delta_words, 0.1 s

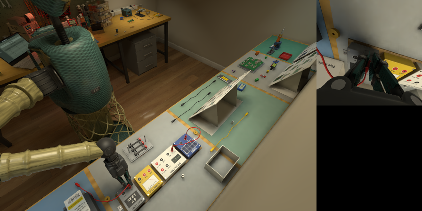R -185 831 270, 27 91 -32, 74 1 67, 11. Base. Camera 893, -3 73 68, 100 3 0

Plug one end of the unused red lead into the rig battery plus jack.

R up 1 tipaway 0 close 11 B500500500
